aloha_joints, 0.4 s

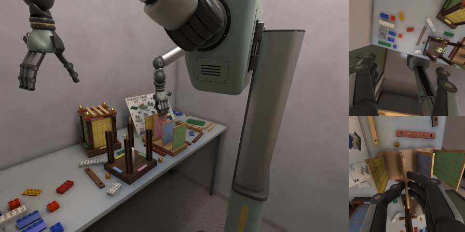R joints 94 48 -124 101 -61 2 -26, 469 -295 217, -9 2 -100, -97 21 10, 0, tips 0 -11 145, 23 7 147, 0 7 146, -23 7 147. L joints 140 46 -136 109 -73 28 -126, 503 312 497, 1 0 -100, 0 -100 0, 126, tips 0 76 145, 23 -74 147, 0 -74 147, -23 -74 147. Torso joints 916. Base. Camera -96 644 604, 42 -84 -34, -89 -46 4
[2.448, 0.796, -2.376, 1.902, -1.269, 0.497, -2.199, 1.00, 0.000, 0.076, 0.145, 0.023, -0.074, 0.147, 0.000, -0.074, 0.147, -0.023, -0.074, 0.147, 1.648, 0.833, -2.164, 1.768, -1.072, 0.038, -0.455, 0.00, 0.000, -0.011, 0.145, 0.023, 0.007, 0.147, 0.000, 0.007, 0.146, -0.023, 0.007, 0.147, 0.916, 0.000, 0.000, 0.000]

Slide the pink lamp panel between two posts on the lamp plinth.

[2.449, 0.797, -2.376, 1.903, -1.270, 0.496, -2.198, 1.00, 0.000, 0.076, 0.145, 0.023, -0.074, 0.147, 0.000, -0.074, 0.147, -0.023, -0.074, 0.147, 1.692, 0.851, -2.147, 1.805, -1.117, 0.057, -0.440, 0.00, 0.000, 0.002, 0.139, 0.023, 0.000, 0.144, 0.000, 0.002, 0.144, -0.023, -0.001, 0.144, 0.916, 0.000, 0.000, 0.000]
